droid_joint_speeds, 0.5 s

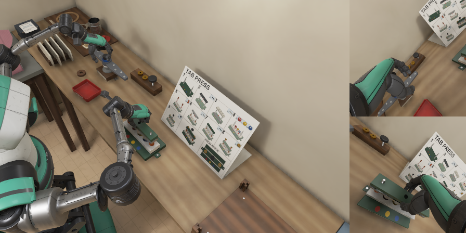R joints 108 17 -98 101 63 -70 76, 494 90 127, 1 2 -100, 96 28 1, 35, tips 16 21 125, 24 71 126, 7 71 126, -10 43 56, -22 42 51. L joints 122 94 -89 115 87 -80 21, 441 410 258, 0 0 -100, -100 0 0, 35, tips 15 -22 124, 23 -72 126, 7 -72 125, -10 -40 66, -21 -39 59. Torso joints 246. Base. Camera 313 -658 1064, 27 58 -77, 91 -42 0

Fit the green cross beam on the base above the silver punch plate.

[0.00, 0.00, 0.00, 0.00, 0.00, 0.00, 0.00, 0.46, -0.001, -0.020, -0.001, 0.000, 0.018, 0.000, 0.000, 0.019, 0.000, 0.000, -0.005, 0.008, -0.001, -0.003, 0.006, 0.00, 0.00, 0.00, 0.00, 0.00, 0.00, 0.00, 0.64, 0.000, 0.000, 0.000, 0.000, 0.000, 0.000, 0.000, 0.000, 0.000, 0.000, 0.000, 0.000, 0.000, 0.000, 0.000, 0.000, 0.000, 0.000, 0.000]
